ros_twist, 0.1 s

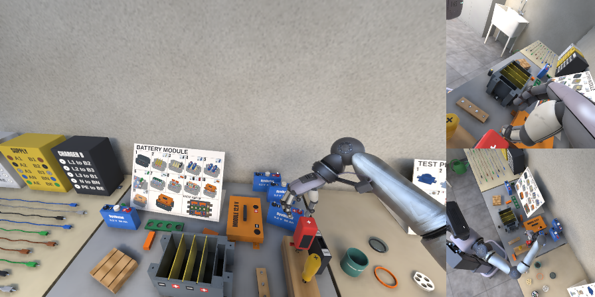R 373 -321 267, -25 10 -96, 38 92 0, 35, tips 12 16 105, 20 63 105, 5 63 106, -8 34 56. Base. Head -18 32. Camera 135 -30 668, 81 -26 -53, -30 -95 0

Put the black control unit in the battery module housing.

twist: {linear: {x: -0.044, y: -0.229, z: -0.029}, angular: {x: 0.11, y: 0.23, z: 0.14}}
gripper: {position: 0.039}
thumb: {thumb_x: 0.000, thumb_y: -0.012, thumb_z: 0.000}
index: {index_x: 0.000, index_y: 0.016, index_z: 0.000}
middle: {middle_x: 0.000, middle_y: 0.000, middle_z: 0.000}
ring: {ring_x: 0.000, ring_y: 0.000, ring_z: 0.000}
cmd_vel: {linear: {x: 0.000, y: 0.000}, angular: {z: 0.00}}
head: {pan: 0.00, tilt: 0.00}
